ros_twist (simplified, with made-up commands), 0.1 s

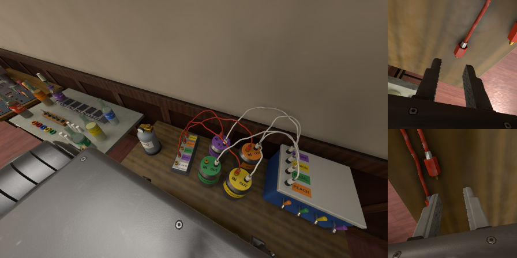R 192 -213 824, 15 -13 -98, 99 5 14, 31. L 155 416 824, 1 52 -86, -98 -15 -10, 31. Base. Camera 119 35 1611, 56 30 -77, 47 -88 0

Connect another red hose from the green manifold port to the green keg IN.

right_twist: {linear: {x: -0.042, y: 0.044, z: -0.122}, angular: {x: -0.54, y: 0.25, z: -0.02}}
right_gripper: {position: 0.031}
left_twist: {linear: {x: -0.048, y: 0.128, z: -0.123}, angular: {x: 0.38, y: 0.30, z: -0.17}}
left_gripper: {position: 0.031}
cmd_vel: {linear: {x: 0.000, y: 0.000}, angular: {z: 0.00}}
